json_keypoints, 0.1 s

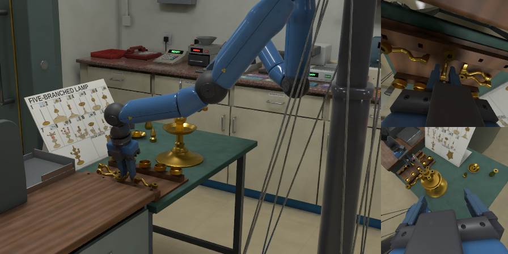R 384 -301 323, 58 39 -71, 56 -83 0, 94. L 568 159 45, -6 -27 -96, 98 -19 -1, 24. Base. Camera -34 1625 673, 25 -93 -28, -96 -26 2
{"right": {"points": [314.8, -348.1, 408.2, 352.5, -253.7, 322.8, 416.2, -347.8, 322.4]}, "left": {"points": [575.1, 190.9, 160.2, 590.0, 154.7, 44.6, 546.7, 163.1, 44.8]}, "base": [0.0, 0.0, 0.000]}

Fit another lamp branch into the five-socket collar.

{"right": {"points": [314.8, -348.1, 408.2, 352.4, -253.6, 322.8, 416.1, -347.7, 322.5]}, "left": {"points": [575.3, 190.9, 160.8, 578.5, 157.0, 45.3, 558.7, 160.8, 45.4]}, "base": [0.1, 0.2, 0.000]}
